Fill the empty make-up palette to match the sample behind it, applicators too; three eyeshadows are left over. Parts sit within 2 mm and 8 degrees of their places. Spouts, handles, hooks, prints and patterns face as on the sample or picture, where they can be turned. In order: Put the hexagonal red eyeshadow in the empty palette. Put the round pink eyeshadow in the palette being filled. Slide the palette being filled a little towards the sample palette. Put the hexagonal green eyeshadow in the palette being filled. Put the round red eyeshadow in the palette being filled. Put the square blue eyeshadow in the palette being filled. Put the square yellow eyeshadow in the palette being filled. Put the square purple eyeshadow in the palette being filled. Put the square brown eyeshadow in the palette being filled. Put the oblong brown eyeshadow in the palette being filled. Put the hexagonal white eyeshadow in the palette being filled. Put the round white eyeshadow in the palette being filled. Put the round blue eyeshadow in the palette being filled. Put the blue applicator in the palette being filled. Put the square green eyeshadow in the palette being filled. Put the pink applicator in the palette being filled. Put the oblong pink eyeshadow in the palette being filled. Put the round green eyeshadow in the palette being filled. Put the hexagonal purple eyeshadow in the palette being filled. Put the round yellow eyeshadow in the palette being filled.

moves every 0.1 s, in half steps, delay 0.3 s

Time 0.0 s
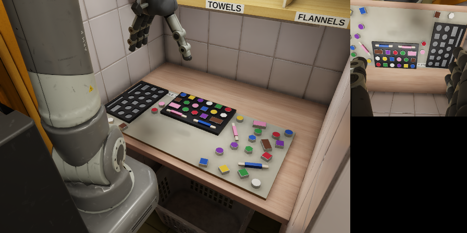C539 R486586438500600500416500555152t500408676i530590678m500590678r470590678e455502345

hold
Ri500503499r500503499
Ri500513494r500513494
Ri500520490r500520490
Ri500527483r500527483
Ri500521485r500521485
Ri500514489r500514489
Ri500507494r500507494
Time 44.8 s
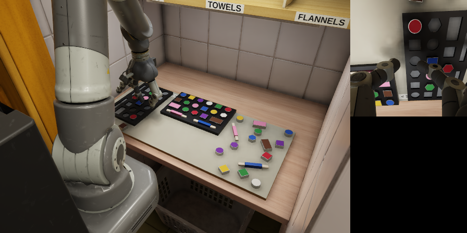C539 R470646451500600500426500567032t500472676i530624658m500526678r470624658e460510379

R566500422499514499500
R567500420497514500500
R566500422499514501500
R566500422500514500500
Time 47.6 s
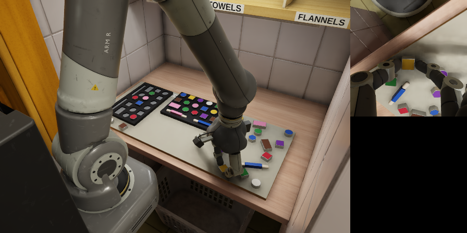C539 R531656380500600501465499594024t500475676i530624657m500522678r470624657e477507360

R500500500i500494505r500494505
R500488500t500504499m500494498
R499472501m500495499
R495466509500504500500i500495503r500495503
R490468520500508500500i500495504r500495504
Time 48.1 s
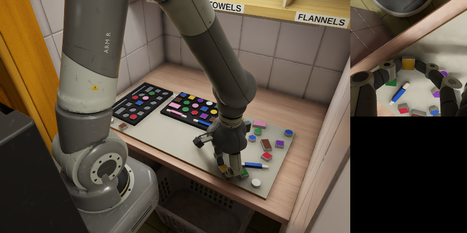C539 R531656380500600501465499594022t500476676i530620661m500521678r470620661e476506359

R479472538500514500500
R469478555499520501500
R461486573499522501500
R457492585500522500500
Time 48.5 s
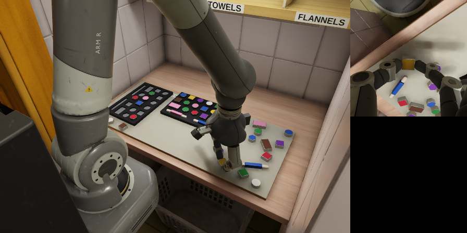C539 R529649383500600501469499595022t500476676i530615665m500521678r470615665e470504355

R454496588500524500500
R450498587501524501500
R452500589501522501500
R452500589501522501500
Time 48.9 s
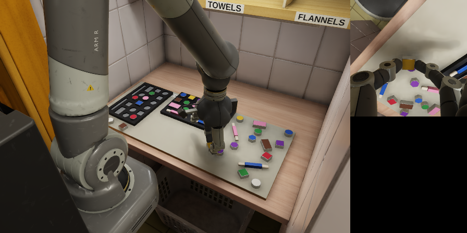C539 R520646400500600500486500599022t500476676i530614666m500521678r470614666e467504359

R452500589500524500500e489510542
R453500587500524500500e486512545
R453500587501522501500
R454500588503522500500
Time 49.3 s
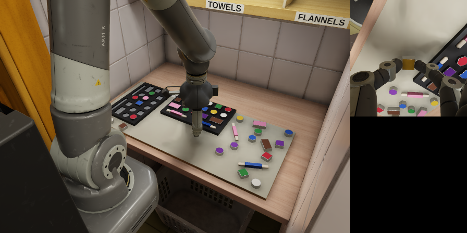C539 R508646419500600500504500600022t500476676i530614666m500521678r470614666e465506367

R452500589503522500500
R452500589501522501500
R454502588501524501500
R453504587500524500500
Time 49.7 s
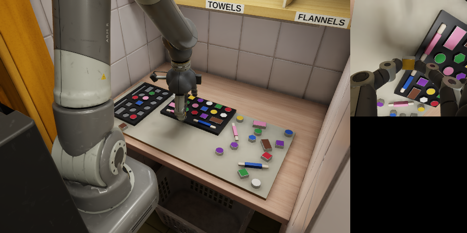C539 R498646439500600500522500598022t500476676i530614666m500521678r470614666e463510378

R452508589500522500500
R453512587503522500500
R461514575503522500500
R467514560501522501500
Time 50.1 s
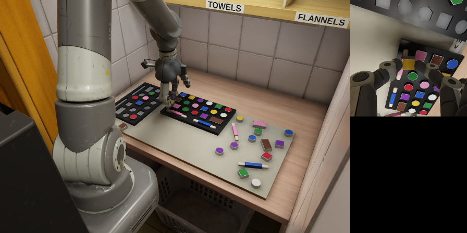C539 R487647459500600499540501592022t500476676i530614666m500521678r470614666e459515390

R478514542501516501500
R487514526501510501500
R495512512
R499512501
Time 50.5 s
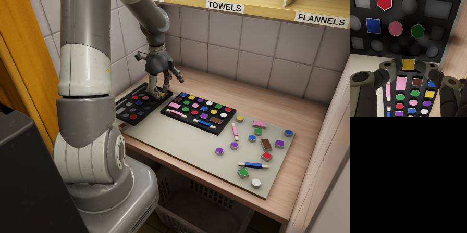C539 R478650475500600499555501584022t500476676i530614666m500521678r470614666e456522400

R501508499501500499500
hold
hold
R501500499
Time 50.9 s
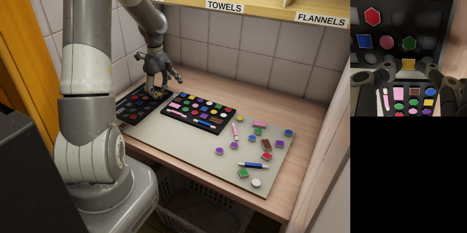C539 R477653477500600499557501582022t500476676i530614666m500521678r470614666e456523402

R501502499
hold
R500502500t500502499m500496499
Rt500501500m500499500
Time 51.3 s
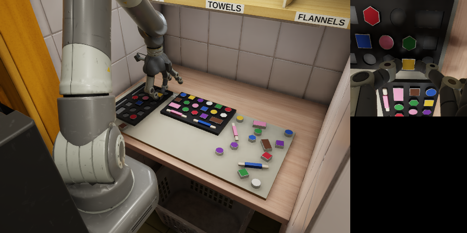C539 R477653477500600500557500582022t500476676i530614666m500521678r470614666e456523402

R500500500t500499500m500501500
R500498500t500498500m500502500
R500496500t500497500m500503500
R500488500
R501480499t500496500i500503498m500504500r500503498
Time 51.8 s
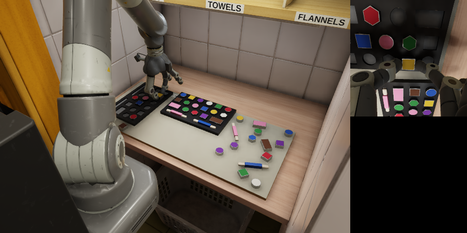C539 R477653477500600500557500582024t500475676i530614666m500523679r470614666e456523402

R510478492t500498500i500507495r500507495
R519480485500498500500i500508493r500508493
R537482474500496500500i500506494r500506494
R553486462500494500500i500505496r500505496
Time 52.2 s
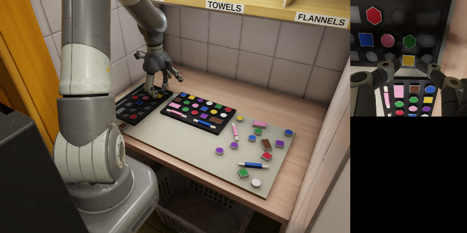C539 R478650476500600500557500582031t500472676i530617664m500526679r470617664e456521400

R570490450500492500500i500503497r500503497
R579494443501494499500i500503497r500503497
R584496441501494499500i500505496m500499500r500505496
R582498440500494500500
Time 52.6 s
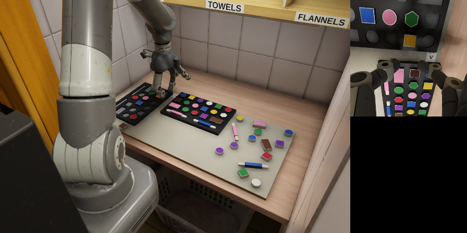C539 R489647468500600500553499585032t500472676i530620662m500527679r470620661e460518394

R585500439500494500500
R585500439500494500500i500505496r500505496
R584500441501494499500
R582500440501494499500i500502498r500502498e525496485
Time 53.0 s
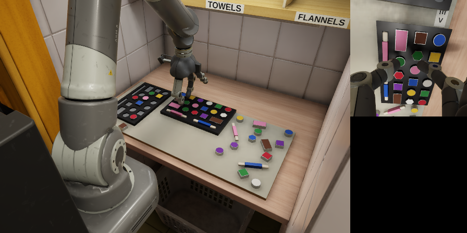C539 R508646455501600502549498587031t500472676i530622660m500526679r470622660e468515388

R582500440501494499500
R585500439499494499500
R585500439499494499500
R584500441501494499500
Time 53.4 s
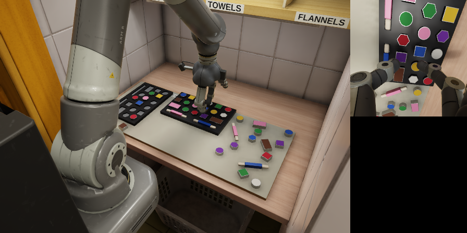C539 R527646442501600503545497589031t500472676i530625657m500526678r470625657e474514384

R584500441501494499500
R585500439501494499500
R585502439501494499500
R584502441500494500500
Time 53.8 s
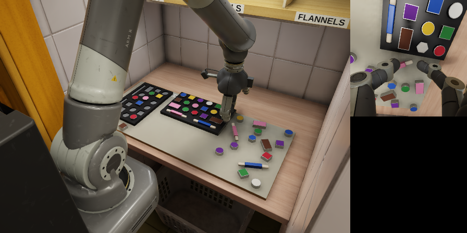C539 R546646428501600503540496592031t500472676i530625657m500526678r470625657e483515381

R584506441500494500500
R581510441501494499500
R570512447501494499500
R558514458501494499500
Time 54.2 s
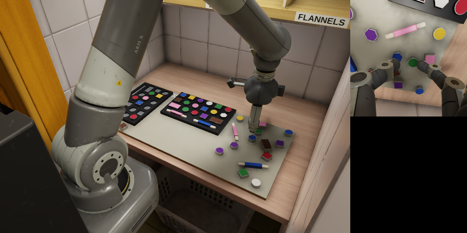C539 R565647415501600504535496593031t500472676i530625657m500526678r470625657e493518378

R541514473500494497500
R526510483
R511504491
hold
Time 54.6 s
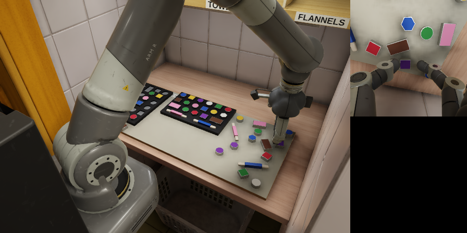C539 R579650406501600505531495595031t500472676i530625657m500526678r470625657e502522376

hold
hold
R500512500
R500524500
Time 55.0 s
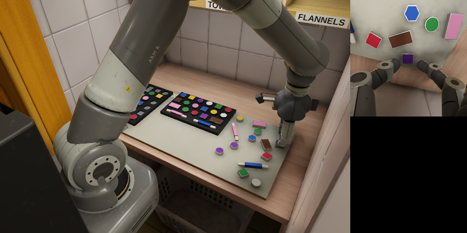C539 R580650405502600505530495595031t500472676i530625657m500526678r470625657e503523376

R499526501
R497522500t500505500m500495500
R499512499t500506500m500494500
R500504500m500494500
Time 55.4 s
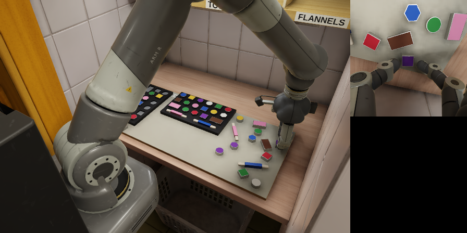C539 R580655405502600505530495595031t500472676i530625657m500526678r470625657e505525377

Rt500506500m500494500
R500502500t500502499i500499501m500496498r500499501
Rt500503499i500495504m500495498r500495504
R500500500i500494505r500494505
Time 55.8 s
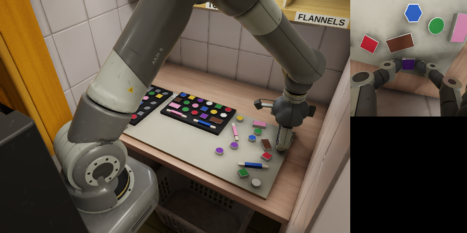C539 R580656405502600505530495595022t500476677i530625657m500521679r470625657e506525377

R500488500i500493505r500493505
R499474501i500494505r500494505
R490466505501504501500
R479468511501512501500i500496503m500496499r500496503
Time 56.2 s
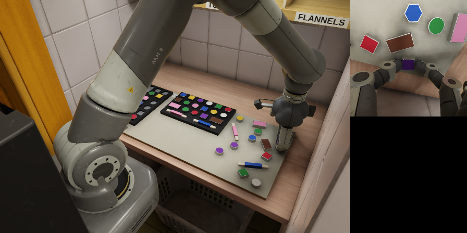C539 R580655405502600505530495595022t500476676i530619662m500521678r470619662e505525377

R461474519500522500500
R442478528499530499500
R424484536497534500500
R411490544499534501500
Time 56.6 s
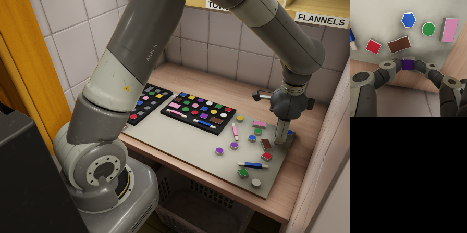C539 R575648407502600505539494592022t500476676i530613666m500521678r470613666e499520376

R407496545499534501500e437480516
R406500544499534501500
R407500545500534500500
R409500544500536500500
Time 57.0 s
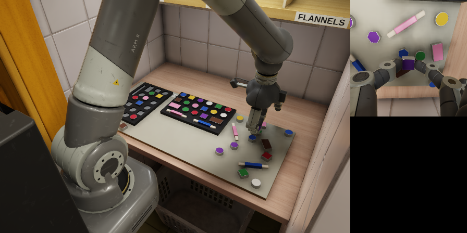C539 R556646416503600504562495578022t500476676i530613666m500521679r470613666e485515379

R406500544500536503500
R407500545500534503500
R407500545499534501500
R409500544499534501500
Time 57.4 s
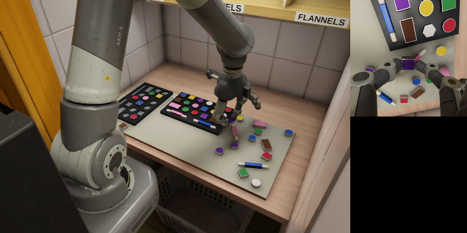C539 R535646426504600503581495558022t500476676i530613666m500521679r470613666e473512379

R409500544500534503500
R407500545500534503500
R407500545499534501500
R407500545500536500500
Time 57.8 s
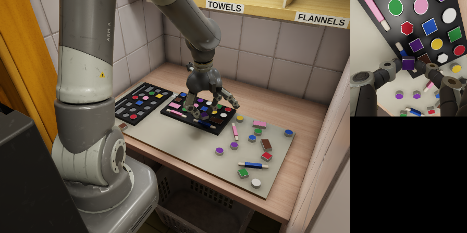C539 R514646436504600501594496535022t500476676i530613666m500521679r470613666e463510380

R409500544501536501500
R409500544501534501500
R409500544501534501500
R409500544500534503500
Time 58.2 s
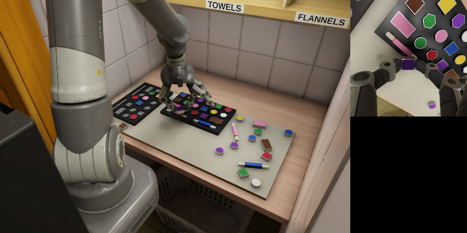C539 R493646445504600500600496508022t500476676i530613666m500521679r470613666e455511382

R407502545500534503500
R407504545500534500500e450516522
R407508542500536500500e446518524
R410510542501536501500
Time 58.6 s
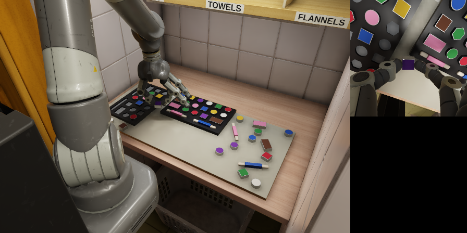C539 R472646455503600499598497481022t500476676i530613666m500521679r470613666e446512385

R422512538501534501500
R436514531501532501500
R456514522501524501500
R474512514501516501500
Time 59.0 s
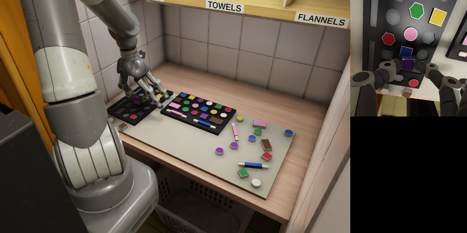C539 R453649464503600498589497455022t500476676i530613666m500521679r470613666e434517391

R489512506
R497514500
hold
R501502499
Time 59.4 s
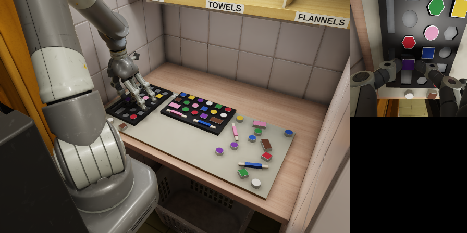C539 R446652468502600498582497443022t500476676i530613666m500521679r470613666e430520394

hold
hold
R501502501500502500500
hold
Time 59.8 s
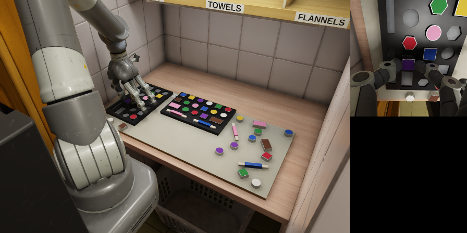C539 R446653467502600499582498443022t500476676i530613666m500521679r470613666e430520394

R501502501
R500502500t500502499m500497499
Rt500501500m500499500
R500500500t500499500m500501500
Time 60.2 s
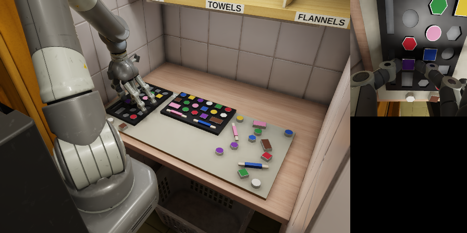C539 R446653468502600499582498443022t500476676i530613666m500521679r470613666e430521394

R500498500t500497500m500502500
R500496500t500496500m500503500
R501490499
R501486499t500497500i500505497m500504500r500505497
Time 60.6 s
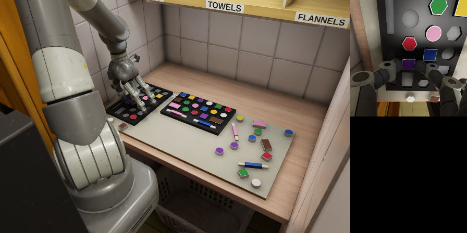C539 R446653468502600499582498443024t500475676i530613666m500522679r470613666e430521394

R499484489500502500500i500508494r500508494
R499486475500504500500i500508494m500502499r500508494
R499488453500508500500i500505495r500505495
R500490432500510500500
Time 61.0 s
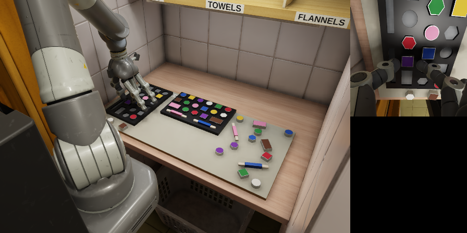C539 R446650467502600499582498442032t500471676i530619662m500526679r470619662e430519392

R499492409500510500500i500505496r500505496
R498498398500510500500
R499504407499512501500i500505496r500505496
R497508424499512501500i500504496r500504496
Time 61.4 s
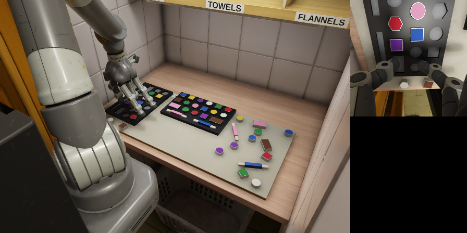C539 R446648455502600499578498438033t500471676i530619662m500527678r470619662e432515385

R499510448499508499500i500502498r500502498
R498508466499504499500
R498504485
hold
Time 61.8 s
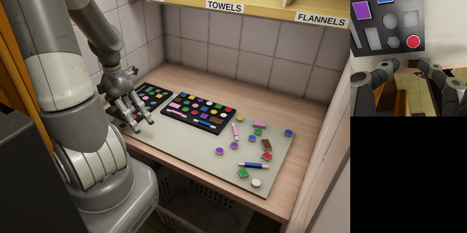C539 R445650435501600499572499431033t500471676i530624657m500527678r470624657e438507370

R501500501
hold
R500502500
R500514500
